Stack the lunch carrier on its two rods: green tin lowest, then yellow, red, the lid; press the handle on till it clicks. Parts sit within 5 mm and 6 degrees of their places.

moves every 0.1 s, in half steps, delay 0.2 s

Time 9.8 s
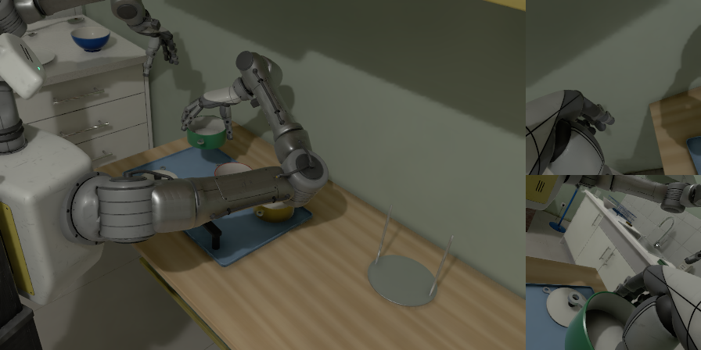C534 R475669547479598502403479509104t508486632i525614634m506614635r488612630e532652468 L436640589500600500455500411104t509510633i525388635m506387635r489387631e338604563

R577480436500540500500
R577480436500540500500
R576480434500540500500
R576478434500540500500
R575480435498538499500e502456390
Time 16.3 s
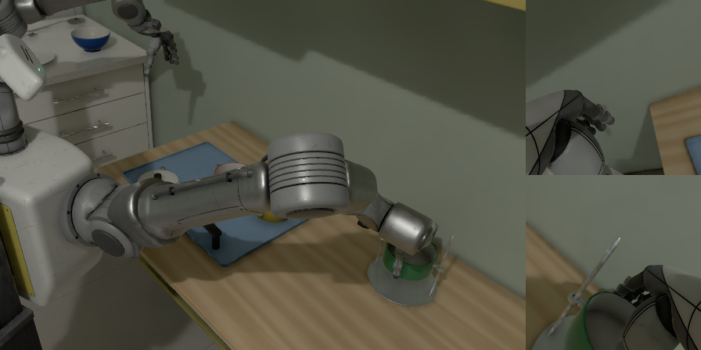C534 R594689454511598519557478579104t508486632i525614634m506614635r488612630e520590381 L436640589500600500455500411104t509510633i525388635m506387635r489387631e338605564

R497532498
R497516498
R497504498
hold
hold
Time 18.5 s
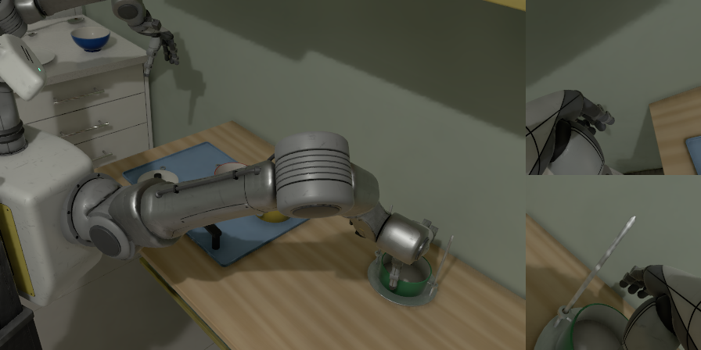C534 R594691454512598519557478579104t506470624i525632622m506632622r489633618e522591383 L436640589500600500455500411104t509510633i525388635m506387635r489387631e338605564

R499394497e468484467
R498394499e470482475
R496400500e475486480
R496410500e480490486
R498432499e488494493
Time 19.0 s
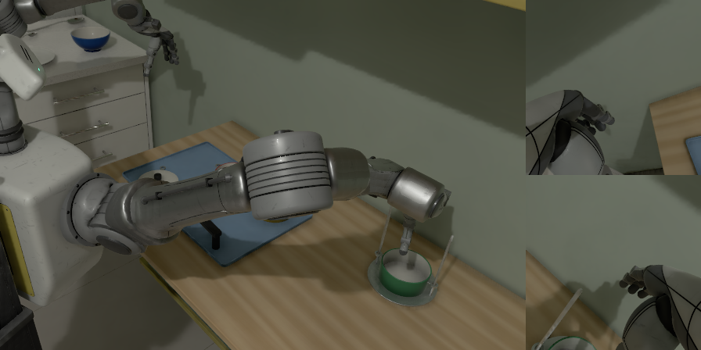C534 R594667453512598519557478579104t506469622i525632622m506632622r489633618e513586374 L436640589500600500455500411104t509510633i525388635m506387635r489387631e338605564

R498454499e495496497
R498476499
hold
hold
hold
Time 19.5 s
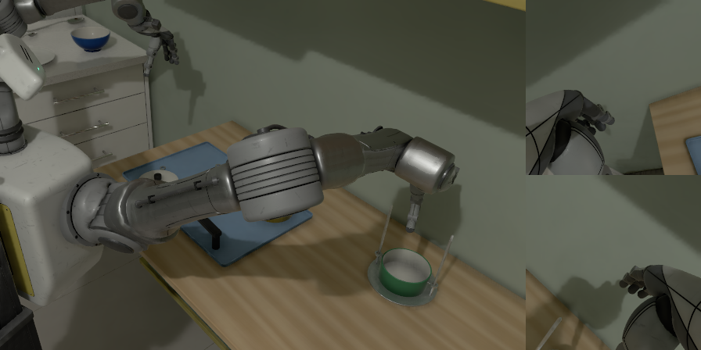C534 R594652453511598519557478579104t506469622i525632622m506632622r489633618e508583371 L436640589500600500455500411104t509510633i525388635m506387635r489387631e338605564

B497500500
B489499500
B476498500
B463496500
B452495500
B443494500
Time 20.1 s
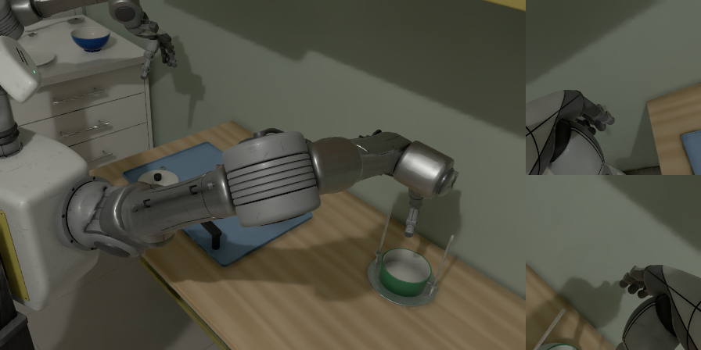C534 R592652449511598518557479579104t506469622i525632622m506632622r489633618e507583367 L434641584500600499455499411104t509510633i525388635m506387635r489387631e336605559

B437494500
B433494500
B433494500
B435494500
B439494500
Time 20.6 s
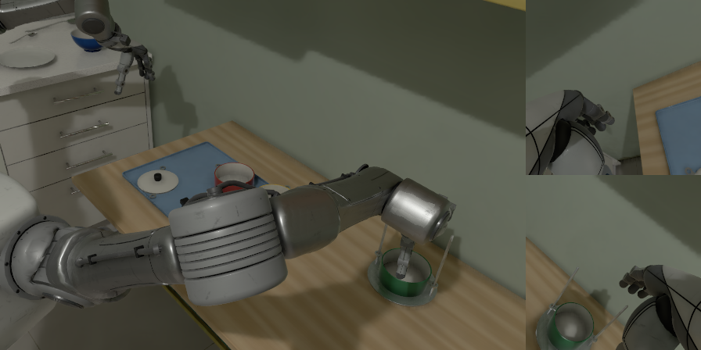C534 R580652419511598519557478579104t506469622i525632622m506632622r489633618e496583340 L422640554500600500455500411104t509510633i525388635m506387635r489387631e325605532

B446495500
B456496500
B468497500
B480498500
hold
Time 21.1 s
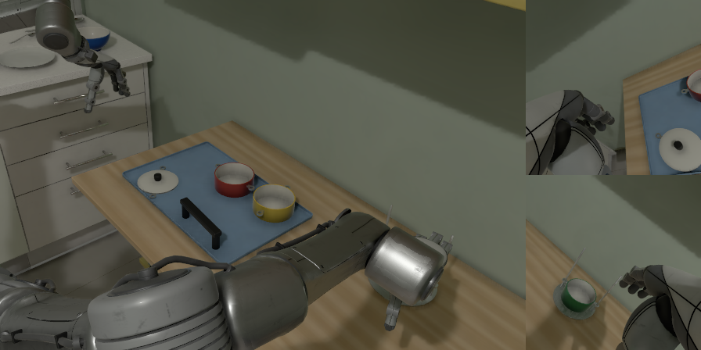C534 R570652392512598519557478579104t506469622i525632622m506632622r489633618e485583312 L412640527500600500455500411104t509510633i525388635m506387635r489387631e315605504

hold
hold
hold
hold
hold
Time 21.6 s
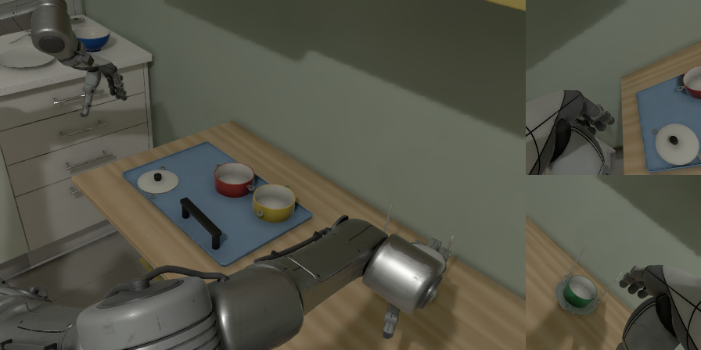C534 R569652390511598518557479579104t506469622i525632622m506632622r489633618e484583308 L411641525500600500455499411104t509510633i525388635m506387635r489387631e313605500

hold
hold
hold
hold
R489500514500496500500 L486498504
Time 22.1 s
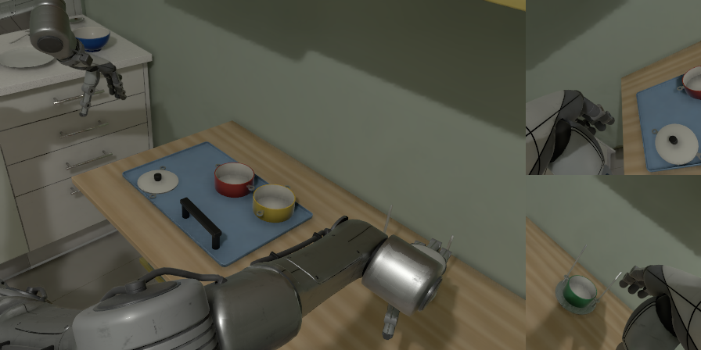C534 R569652390511598519557478579104t506469622i525632622m506632622r489633618e483583307 L411640525500600500455500411104t509510633i525388635m506387635r489387631e313605500

R481504535499490502500 L472498511
R471512564497484501500 L454498522
R463516585496480502500 L441500528
R458520598495478501500 L436500529
R456520602495476501500 L440498527
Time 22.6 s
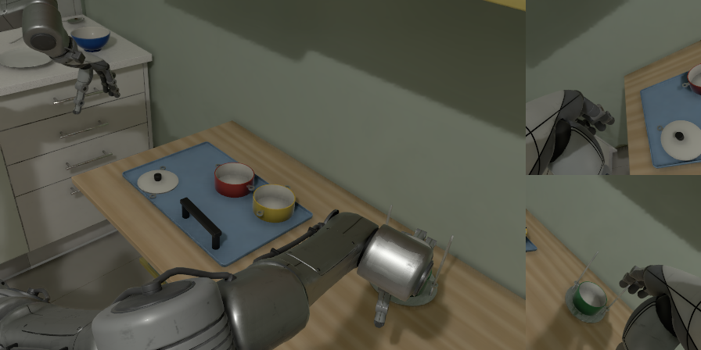C534 R565654399509598518551480584104t506469622i525632622m506632622r489633618e486585309 L405640528500600500455500411104t509510633i525388635m506387635r489387631e309605499

R455522603497474501500 L453498521
R454522605499472502500 L467498513
R456522602496474502500 L483498506
R459520601497476501500
R460520602497476501500
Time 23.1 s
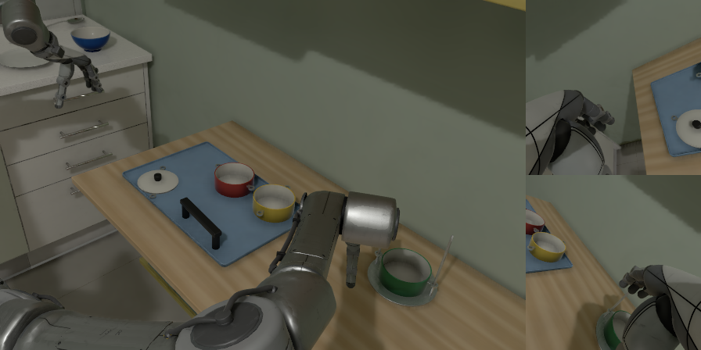C534 R553660426504599514531485594104t506469622i525632622m506632622r489633618e501600317 L393640534500600500455500411104t509510633i525388635m506387635r489387631e297607498

R456520606497474501500
R450520608496474500500
R450520608497474498500
R451520606497474498500
R452520604496474500500
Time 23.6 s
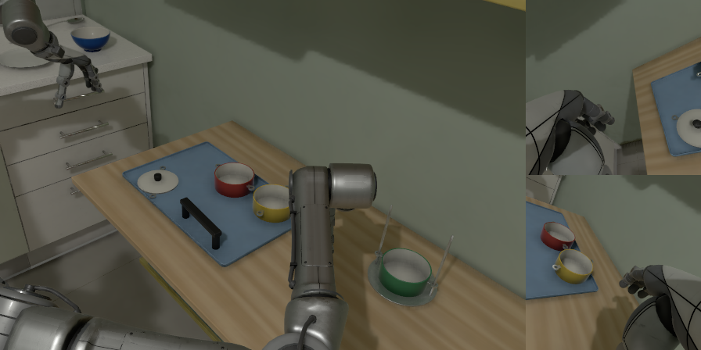C534 R543666453500599510510490599104t506469622i525632622m506632622r489633618e518638337 L393640534500600500455500411104t509510633i525388635m506387635r489387631e297607498

R454520605496474500500
R454520605497476498500
R454522605497476498500
R453522602497476498500
R454526601497474498500
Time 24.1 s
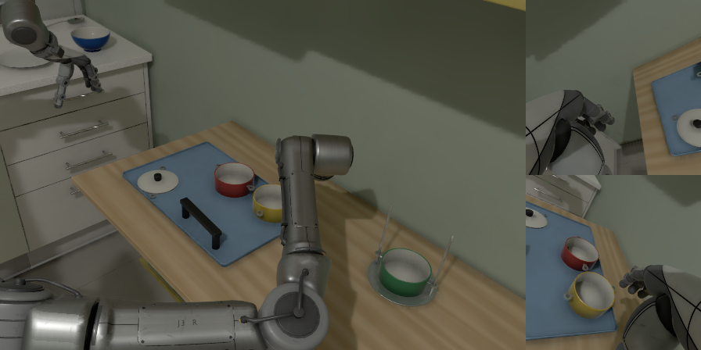C534 R532672480498600505486495599104t506469622i525632622m506632622r489633618e519649369 L393640534500600500455500411104t509510633i525388635m506387635r489387631e297607498

R455530599498476496500
R459538592498478496500
R465544579498482496500
R478546550499488497500
R491538520
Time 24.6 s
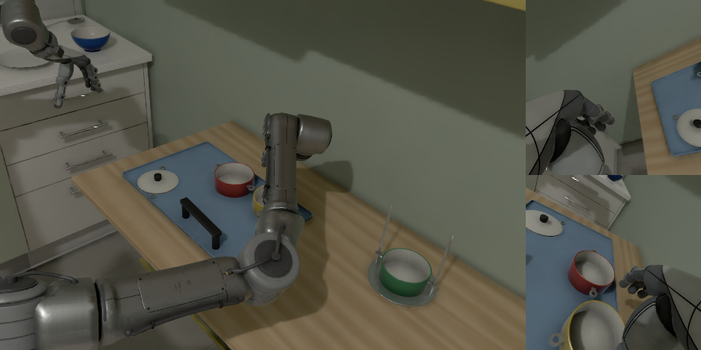C534 R521681506499600501465499594104t506469622i525632622m506632622r489633618e510651399 L393640534500600500455500411104t509510633i525388635m506387635r489387631e296607498

R500522500
hold
R500500496500500500500
hold
hold
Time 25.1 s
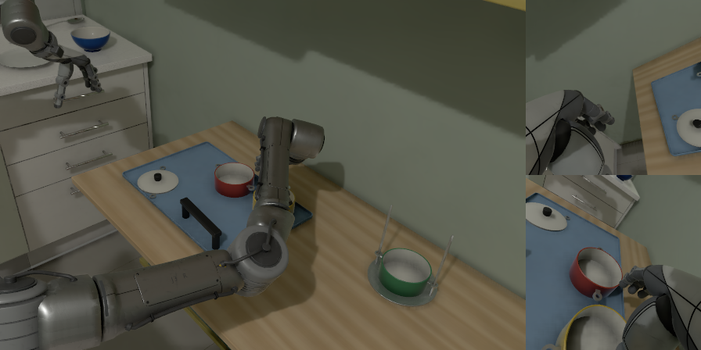C534 R519687511500600501462499592104t506469622i525632622m506632622r489633618e505654406 L393640534500600500455500411104t509510633i525388635m506387635r489387631e296607498

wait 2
R499498497
R500498496
hold
R499498497
hold
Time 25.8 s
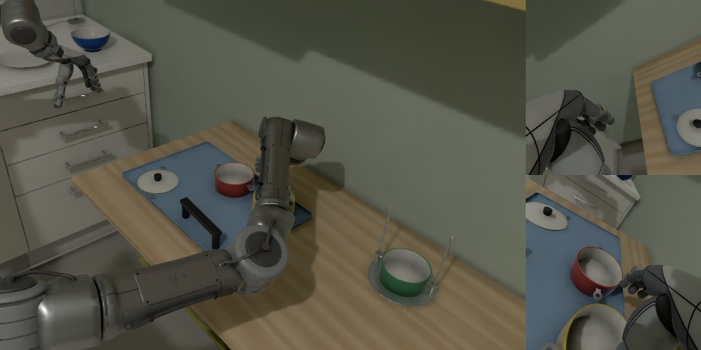C534 R519688510500600500462500592104t506469622i525632622m506632622r489633618e505654406 L393640534500600500455500411104t509510633i525388635m506387635r489387631e296607498

hold
R499506497506500501500t500503503i500496503m500497503r500495503
R499514497510500503500t501508504i500493505m500493505r500492506
R501522494515500506500t501511504i500490507m500490507r500490508
R500524496517500507500t501510504i500495504m500495504r500495504
R500532496518500508500i500496503m500496503r500495503e505532475
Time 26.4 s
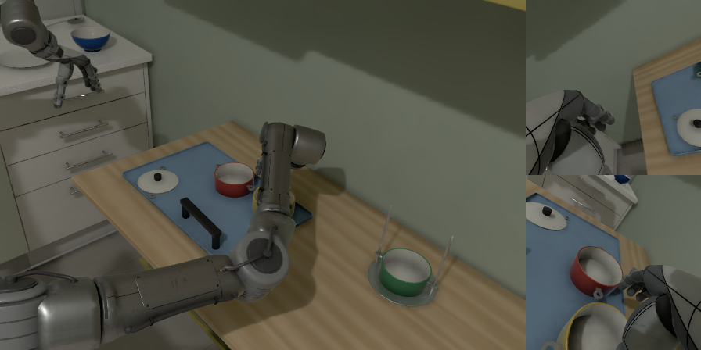C534 R519690511498600505462495592104t507474625i525626626m506627626r489627623e506656404 L393640534500600500455500411104t509510633i525388635m506387635r489387631e296607498

R498536496517500507500i500496503m500496503r500496502
R499536495513500505500t499494497i500496502m500497501
R499530495511500504500t499507502i499490504m500493502
R499518497t500499499i500499500m500499501
Rt500501500i500502499
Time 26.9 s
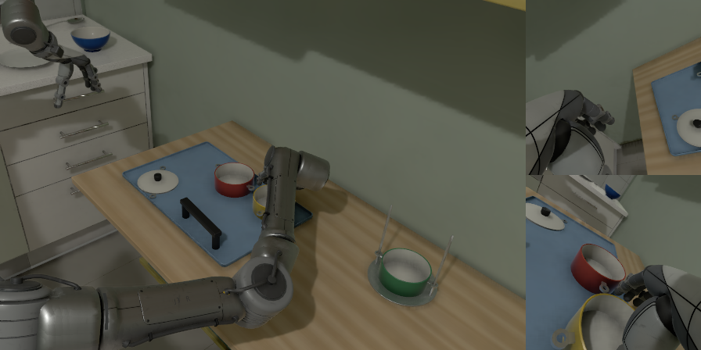C534 R519698510492598518462480591104t508480628i525618631m506620631r489620628e508664397 L393640534500600500455500411104t509510633i525388635m506387635r489387631e296607498

Rt500499500
hold
hold
hold
R497496498
R496496500
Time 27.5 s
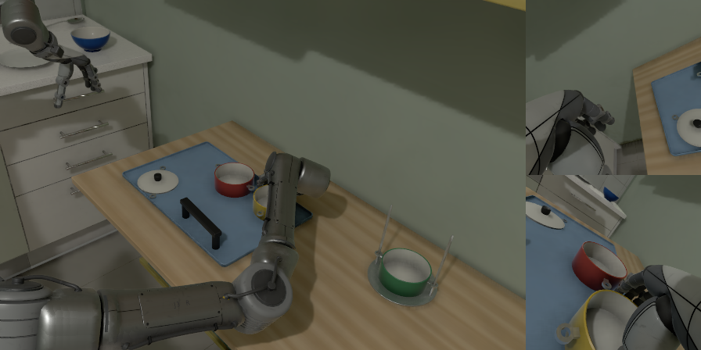C534 R519700510492598520463478590104t508483629i525619631m506619632r489620628e508666396 L393640534500600500455500411104t509510633i525388635m506387635r489387631e296607498

hold
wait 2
Rt501511505i500485504m500487503r500485504
Rt502512504
Rt503520505i500485504m500487503r500486502
Rt505535506i500485503m500485501r500485502
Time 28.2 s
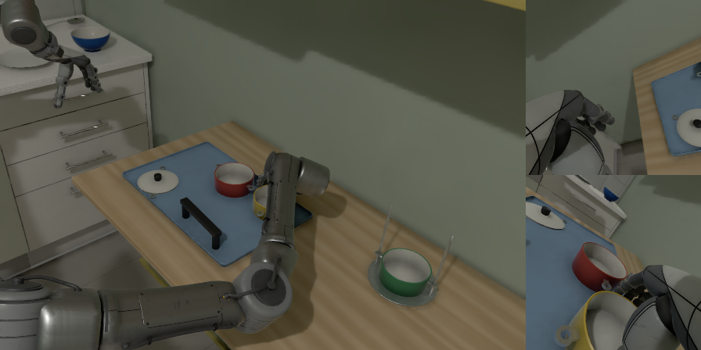C534 R519700511492598520463478590104t508485631i525615632m506616633r489616629e508666396 L393640534500600500455500411104t509510633i525388635m506387635r489387631e296607498

Rt505533506i500485503m501484501r500485502
R499500497i500484503r500485502
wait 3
R499480497
R503458495498502499500
R515428486500512500500
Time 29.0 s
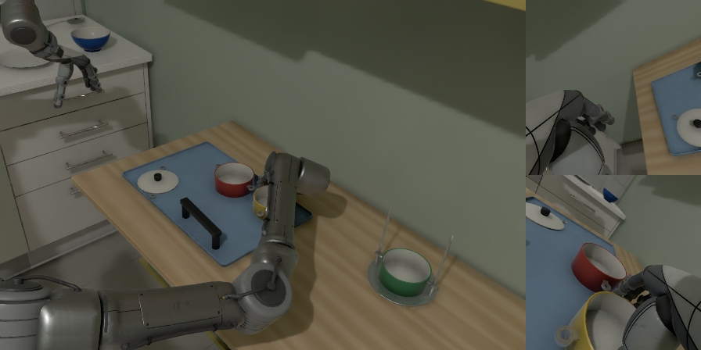C534 R519700510491598520463478590104t508486631i526612633m507613634r488610631e508666396 L393640534500600500455500411104t509510633i525388635m506387635r489387631e296607498

R530410473500522500500
R543408463500530500500
R554416455501536498500
R558428453500540500500
R558434453500540500500
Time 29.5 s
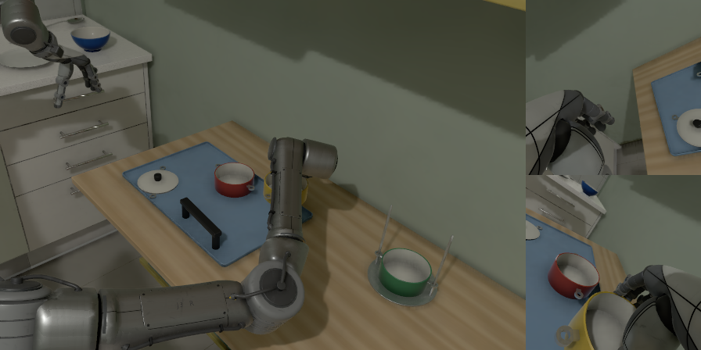C534 R527681505495598521478479595104t508486631i526612633m507613634r488610631e512659390 L393640534500600500455500411104t509510633i525388635m506387635r489387631e296607498

R557438455500540500500
R557440455501540498500
R557440455501540498500
R556440452500540500500
R558440453500540500500
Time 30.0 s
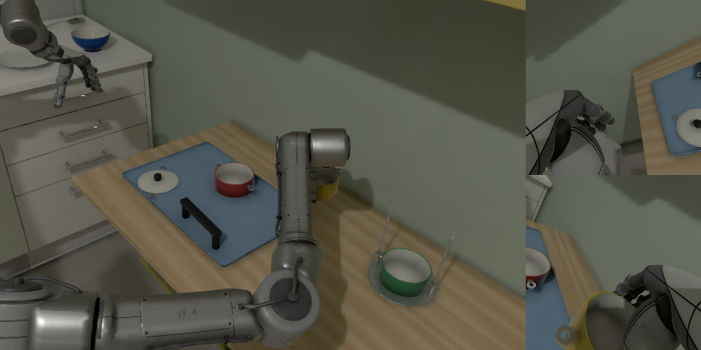C534 R543666493503598522514478597104t508486631i526612633m507613634r488610631e517652379 L393640534500600500455500411104t509510633i525388635m506387635r489387631e296607498

R557442455501540498500
R557450455499540497500e503474488
R556460452498540499500e503474490
R557472455498540499500e500484496
R557480455499540497500e502490501
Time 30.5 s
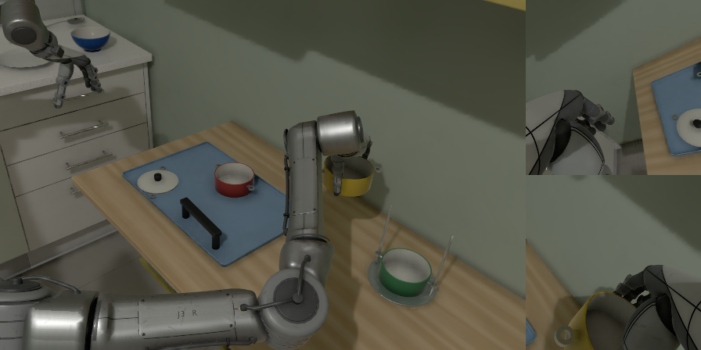C534 R559652481511598519547478585104t508486631i526612633m507613634r488610631e519645372 L393640534500600500455500411104t509510633i525388635m506387635r489387631e296607498

R557490455499540497500e501492498
R557496455500540500500
R557498455500540500500
R556498456498540499500
R556500456499540497500
